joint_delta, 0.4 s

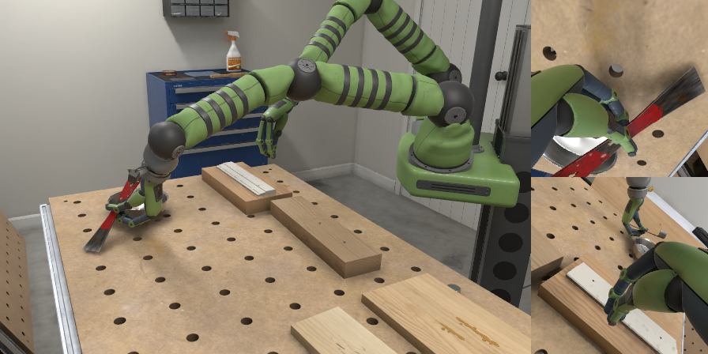R joints -39 54 9 95 -66 7 42, 516 310 116, 7 11 -99, 48 87 13, 0, tips 15 38 145, 24 46 144, 6 46 145. L joints 15 70 -71 50 86 70 113, 785 679 54, 91 -8 -40, 41 21 89, 1, tips 18 -28 147, 23 -45 139, 7 -42 137. Torso joints 519. Camera 148 1539 502, 28 -90 -34, -95 -30 1

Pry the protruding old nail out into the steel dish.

R500500499500500500500500t500499499i500499499m500499499 L495498500508499500497499t501477498i496514492m497513490
